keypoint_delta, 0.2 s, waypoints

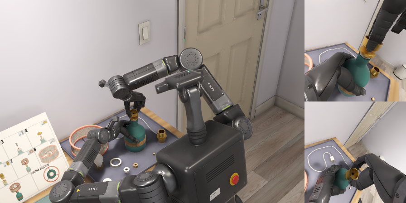R -116 948 1251, 0 100 0, 55 0 84, 33, tips 16 20 124, 25 68 125, 7 69 126, -10 43 56, -22 42 51. L -115 1072 1253, 80 58 15, 17 2 -99, 96, tips 14 11 122, 21 -104 125, 5 -97 126, -13 -97 122, -28 -97 106. Base. Camera 1910, -2 58 81, 100 3 0

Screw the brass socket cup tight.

R501500499498499494501499507t499497500i500503500m500503500r501499500l500500500 L502502501499498515502503485t502497501i498505501m500505500r501503500l500500500 B500500500
